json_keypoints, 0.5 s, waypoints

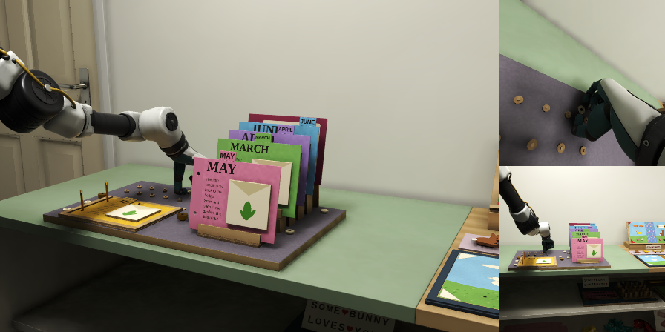R 482 -548 17, 0 0 -100, 87 -50 0, 16, tips 18 25 107, 17 68 107, 6 43 74, -10 40 66, -21 39 60. Base. Camera -805 -974 400, 95 20 -23, 21 -98 -1
{"arm": {"points": [482.0, -548.4, 136.5, 466.5, -539.1, 16.5, 497.6, -556.8, 16.5], "thumb": [17.6, 25.0, 106.6], "index": [17.3, 68.0, 107.4], "middle": [6.2, 43.3, 74.5], "ring": [-9.9, 40.3, 66.5], "little": [-21.3, 39.3, 59.7]}, "base": [0.0, 0.0, 0.000]}

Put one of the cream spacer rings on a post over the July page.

{"arm": {"points": [482.3, -547.8, 135.2, 469.9, -541.0, 15.2, 494.6, -554.7, 15.2], "thumb": [17.7, 30.0, 106.6], "index": [17.3, 63.0, 108.4], "middle": [6.2, 43.1, 74.6], "ring": [-9.8, 40.4, 66.8], "little": [-21.1, 38.3, 58.2]}, "base": [0.0, 0.5, 0.000]}
